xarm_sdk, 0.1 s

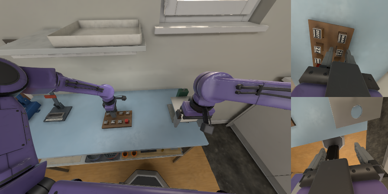R 341 -165 228, 0 0 -100, 8 -100 0, 94. L 495 244 36, 0 0 -100, 99 13 0, 40. Base. Camera 130 5 612, 68 4 -74, 6 -100 0
right.set_servo_cartesian([341.3, -164.6, 227.6, -180.0, 0.1, 4.7])
right.set_gripper_position(850)
left.set_servo_cartesian([494.6, 243.7, 35.9, -179.8, -0.1, 97.4])
left.set_gripper_position(365)
base.move(0.0, 0.0, 0.0)

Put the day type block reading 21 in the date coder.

right.set_servo_cartesian([341.2, -164.5, 227.6, -180.0, 0.1, 4.7])
left.set_servo_cartesian([494.3, 244.0, 35.5, -180.2, -0.1, 97.4])
left.set_gripper_position(3)
